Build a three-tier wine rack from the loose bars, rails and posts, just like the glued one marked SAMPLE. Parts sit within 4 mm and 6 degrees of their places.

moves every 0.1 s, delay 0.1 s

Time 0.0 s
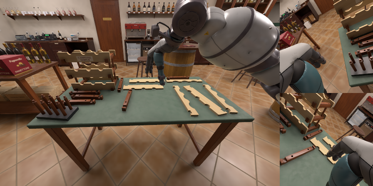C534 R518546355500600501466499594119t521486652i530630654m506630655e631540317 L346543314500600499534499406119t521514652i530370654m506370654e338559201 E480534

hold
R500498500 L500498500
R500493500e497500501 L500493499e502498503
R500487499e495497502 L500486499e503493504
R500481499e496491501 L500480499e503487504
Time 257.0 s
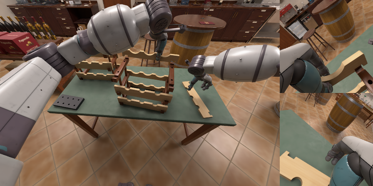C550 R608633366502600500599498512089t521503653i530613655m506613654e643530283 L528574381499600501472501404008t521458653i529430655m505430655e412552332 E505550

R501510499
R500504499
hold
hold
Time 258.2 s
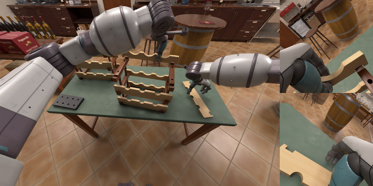C550 R609637366503600500599497511089t521503653i530613655m506613654e643532283 L528575381496600503475502403008t521458653i529430655m506429655e413551332 E505550

L500500500
L500502500
L500507500
L500511500
L500508500
hold
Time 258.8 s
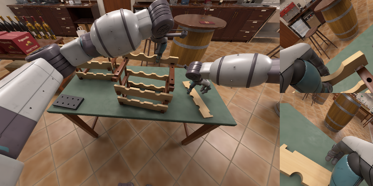C550 R609637366503600500599497511089t521503653i530613655m506613654e643532283 L528578381496600503475502403008t521458653i529430655m506429655e413553332 E505550

hold
L500503500
L500506500m500512494
L500509500
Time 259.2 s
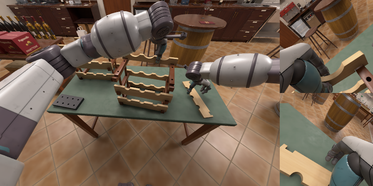C550 R609637366503600500599497511089t521503653i530613655m506613654e643532283 L528580381496600503475502403008t521458653i529430655m506429655e413554332 E505550

L500508500
L500506500
hold
hold
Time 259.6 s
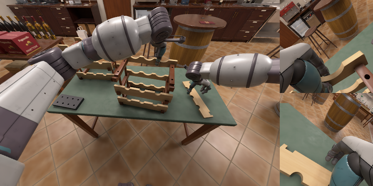C550 R609637366503600500599497511089t521503653i530613655m506613654e643532283 L528582381496600503475502403008t521458653i529430655m506430655e413556332 E505550

hold
R500504501t500503500i500496500m500496500 L500499500t500486496i500509497m500506497
R500508501t500505500i500495500m500495500 Lt500501500i500501500m500501500
R500511500i500495500m500495500 L500499500i500499500m500499500
R500511500t500504500i500495500m500495500 L500499500
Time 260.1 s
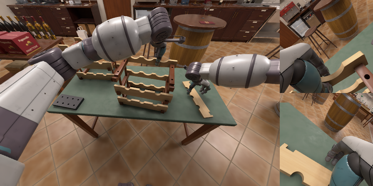C550 R609640366503600500599497511081t521507653i530608655m506608654e642534284 L528582381496600503475502403011t521461654i529429655m505429655e413556332 E505550

R499510500t500504500i500495500m500495500 Lt500500499i500499500m500499500
R499508500t500504500i500495500m500495500 L500498500i500499500m500499500
R500505500t500504500i500495500m500495500 L500492500t500504500i500495500m500495500
Rt501504500i500495500m500495500 L500483499501501500500t500508500i500491499m500491499
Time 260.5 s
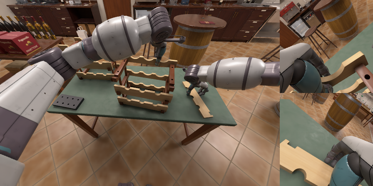C550 R608642366502600500599498511072t521511653i530603655m506603654e642535285 L528581381496600503475502403014t521461653i529427655m505427655e413555332 E505550

R501503500500500499500t501504500i500495500m500495500 L497472495502505501500t500510500i501489499m500489499e493484501
Rt501505500i500495500m500495500e498499503 L493464491504508501500t501510500i501489500m500489500e488479500
Rt501505500i500495500m500495500 L489460487506512501500t501507500i501491500m500491500e482479497
Ri500495500m500495500 L488460484507515502500t500503500e477481494
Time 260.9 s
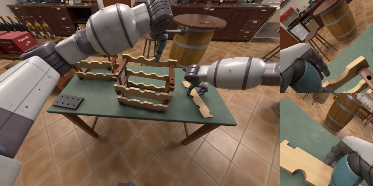C550 R608642366502600500599498511066t521511653i530597655m506597654e642534285 L526568378496600508467506406037t521472653i530414654m505414655e408547331 E505550

Rt501501500i500495500m499500500 L486461483508516502500t500501500i500497500
Rt501511499i500495499m500498499 L486463482508516502500
Rt502523498i500489498m500494498 L486465482507516502500
Rt502532496i500484497m501491498 L486464483507516502500
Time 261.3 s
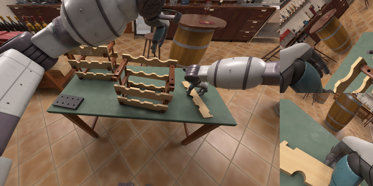C550 R608642366502600500599498511062t521512653i530594654m506595654e642534285 L519550370496597523443517419043t521474653i530410654m505410654e398540328 E505550

L486464483507515502500e475483489
Rt503532495i500481496m500490498 L486464483507515502500
Rm500489498 L487467485507514502500
L489471487506513502500
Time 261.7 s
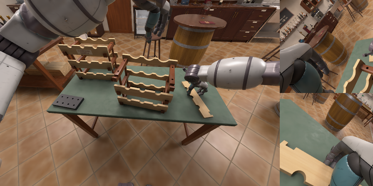C550 R608642366502600500599498511060t521513653i530593654m506594654e642534285 L514536364500594533428523434043t521474653i530410654m505410654e388534323 E505550

L492478491504510501500
L494485494502507501500
L497493497501504500500
hold
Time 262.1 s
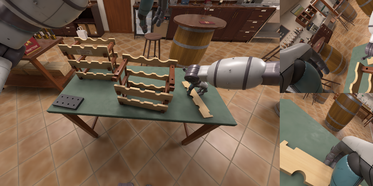C550 R608642366502600500599498511060t521513653i530593654m506594654e642534285 L511527360503592539420525446043t521474653i530410654m505410654e384532321 E505550

hold
L501500501
hold
hold
R501493500 L510503499
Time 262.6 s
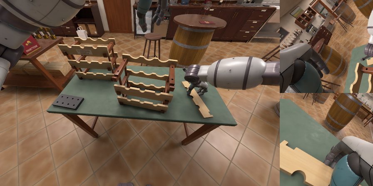C550 R608642366502600500599498511060t521513653i530593654m506594654e642534285 L511527360503592539419525447043t521474653i530410654m505410654e384532321 E505550

R500481501500500499500 L521505496501501498500
R496468506500499502500 L533508493502501497500
R492459510499497505500e504481494 L541511490502502496500e528505514
R488453516498495509500e503478494 L548513488502502496500e533506516
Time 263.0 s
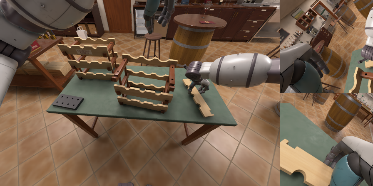C550 R606630368499600500599501513060t521514653i530593654m506594655e643529282 L523530357507591540420529448043t521474653i530410654m505410654e392534326 E505550

R483453520497494512500e502481495 L550513488502502495500e537508516
R479455522497492515500e500485497 L549512489502502495500e537510515
R476458522497491516500e499488499 L544512491502502495500e534511512
R475458520497491517500e499489499 L534509492502502496500
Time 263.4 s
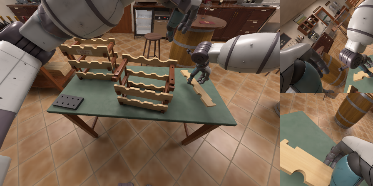C550 R597611377479598494595522523060t521514653i530594654m506594655e643522281 L544536352514590542420536451043t521474653i530410654m505410654e408537332 E505550

R474458517496491517500 L523506494
R473459513496492517500 L511503496501501498500
R473461511497492517500
R473461508497491517500e498495502
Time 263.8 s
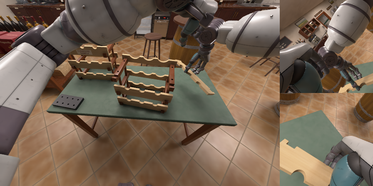C550 R586596382459590487585543532060t521514653i530594654m506594655e642520282 L551538351517589543421538453043t521474653i530410654m505410654e413540333 E505550

R473461505497491518500e497494503
R473461501496491518500
R473461498496491517500
R472462494496491517500
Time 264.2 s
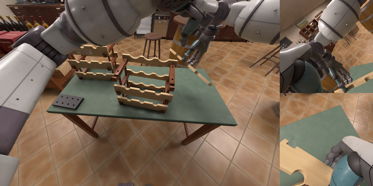C550 R572576383439575474564566540060t521514653i530594654m506594655e641518283 L551537351518588543421539453043t521474653i530410654m505410654e413540333 E505550

R471462492496492518500
R471463489496492518500e499499502 L500500500
R471464486496491517500
R472465484496492516500
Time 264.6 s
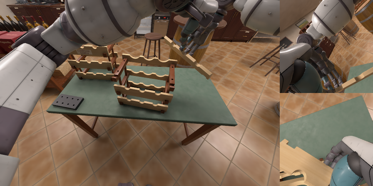C550 R561561379427559464543579543060t521514653i530594654m506595655e640518284 L551537351518588543421539453043t521474653i530410654m505410654e413539333 E505550

R475470483497493514500
R481478486497494511500
R487485489498496508500
R493492495498498504500
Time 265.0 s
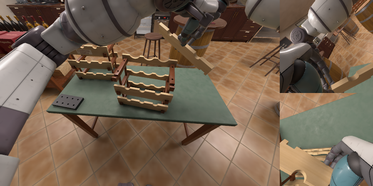C550 R551548373422544455523587544060t521514653i530594654m506595655e640519285 L551537351518588543421539453043t521474653i530410654m505410654e413539333 E505550

hold
R500500500
hold
R500500499500500501500 L500501500t500498500i500501500m500502500
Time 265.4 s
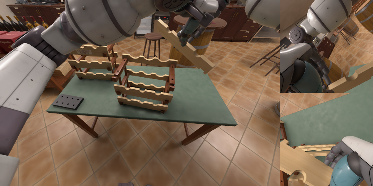C550 R550547372422541454521588543060t521514653i530594654m506595655e640519285 L551537351518588543421539453043t521474653i530410654m505410654e413539333 E505550

L500505502500501501500t500495500i500504500m500505500
L501511504500502501500
L501515507t500496500i500504500m500505500
L502517509500501500500t500496500i500504500m500505500
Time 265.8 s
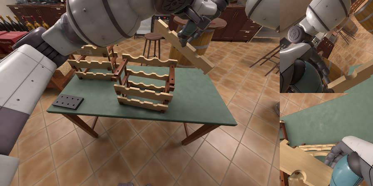C550 R550547372421541454520588544060t521514653i530594654m506595655e640520285 L551541352518589543420538454034t522469653i530414654m505416654e413542333 E505550

L503517509i500504500m500505500
L503516508t500497500i500504500m500505500
L502514506t500496500i500504500m500505500
L502512505i500504500m500505500
